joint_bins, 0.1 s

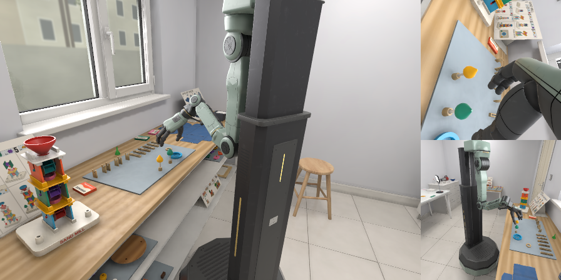R joints 0 -5 125 41 -97 -93, 462 133 146, 44 7 -90, -12 99 1, 89, tips 19 2 149, 31 110 150, 8 110 150, -13 49 80. Torso joints 636. Base. Camera -619 633 595, 76 -55 -35, -57 -82 4

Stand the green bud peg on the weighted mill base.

129 127 124 128 132 124 196 128 128 128 128 128 128 128 128 128 128 128 128 128 128 128 128
